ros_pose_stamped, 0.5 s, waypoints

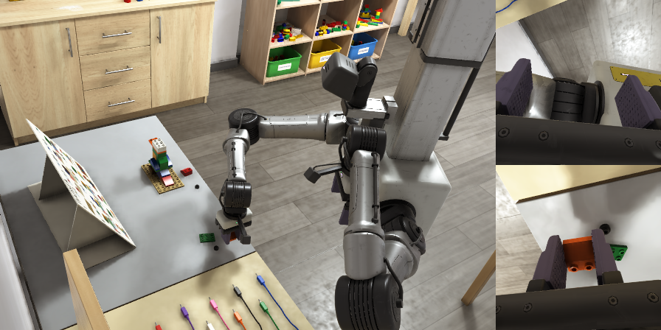R 426 24 69, 0 0 -100, 88 48 1, 30. L 199 222 427, 1 1 -100, 1 -100 -1, 94. Base. Camera 526 1004 1182, -9 -76 -64, -99 2 11
right_pose: {position: {x: 0.4265, y: 0.0235, z: 0.0686}, orientation: {x: 0.512, y: 0.859, z: 0.003, w: 0.000}}
right_gripper: {position: 0.0305}
left_pose: {position: {x: 0.1994, y: 0.2220, z: 0.4271}, orientation: {x: -1.000, y: -0.005, z: -0.003, w: 0.005}}
left_gripper: {position: 0.0940}
base: {forward: 0.0000, left: 0.0000, turn_left: 0.000}

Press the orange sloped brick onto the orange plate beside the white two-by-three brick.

right_pose: {position: {x: 0.5081, y: -0.0886, z: 0.1170}, orientation: {x: 0.841, y: 0.541, z: 0.000, w: 0.000}}
right_gripper: {position: 0.0000}
left_pose: {position: {x: 0.1994, y: 0.2218, z: 0.4272}, orientation: {x: -1.000, y: -0.005, z: -0.003, w: 0.005}}
